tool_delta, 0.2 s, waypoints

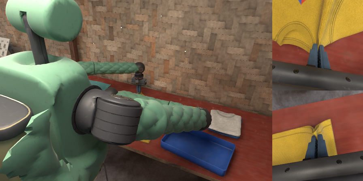R -144 804 1008, 0 100 0, -92 0 39, 3. L 23 804 1407, 0 100 1, -92 -1 39, 4. Base. Camera 1644, 0 49 87, 100 0 0

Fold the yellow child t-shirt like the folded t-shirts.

R500485480499500500497 L500483481501500500498 B500500500
